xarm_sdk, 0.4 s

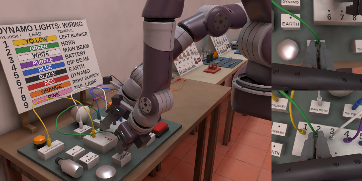R 495 292 75, 55 22 -80, 36 -93 -1, 10. L 369 351 68, 56 -10 -83, -16 -99 1, 11. Base. Camera -31 825 468, 56 -76 -34, -80 -60 0
right.set_servo_cartesian([495.4, 291.9, 74.6, -179.1, -36.4, 20.3])
right.set_gripper_position(87)
left.set_servo_cartesian([369.0, 351.0, 67.9, 179.4, -34.4, -8.9])
left.set_gripper_position(95)
base.move(0.0, 0.0, 0.0)

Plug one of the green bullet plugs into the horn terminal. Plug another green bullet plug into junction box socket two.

right.set_servo_cartesian([494.4, 291.6, 66.7, -179.3, -36.2, 20.4])
right.set_gripper_position(0)
left.set_servo_cartesian([368.7, 351.1, 61.1, 179.5, -34.2, -8.9])
left.set_gripper_position(0)
base.move(-0.2, 0.0, 0.0)
